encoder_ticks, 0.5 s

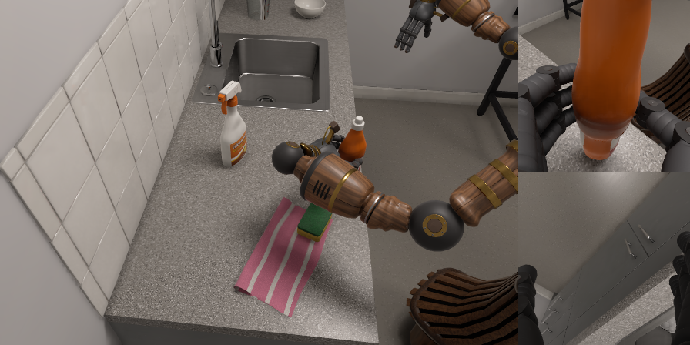R joints 53 0 61 0 -114 -90, 700 -236 166, 0 0 -100, 0 100 0, 126, tips 0 -75 145, 23 74 147, 0 74 147, -23 74 147. L joints 11 48 75 111 -106 -6, 458 379 135, -10 -90 -42, -99 11 0, 43, tips 0 32 145, 23 -29 146, 0 -29 147, -23 -27 147. Torso joints 878. Camera 8 1060 878, 54 -44 -72, -63 -78 0
2649,2048,2746,2048,749,1024,126,0,-75,145,23,74,147,0,74,147,-23,74,147,2176,2591,2904,3307,844,1976,43,0,32,145,23,-29,146,0,-29,147,-23,-27,147,878

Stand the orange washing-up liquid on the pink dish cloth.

2648,2049,2749,2049,747,1024,126,0,-75,145,23,74,147,0,74,147,-23,74,147,2174,2598,2913,3318,846,1984,28,0,15,141,23,-21,145,0,-19,145,-23,-18,145,878
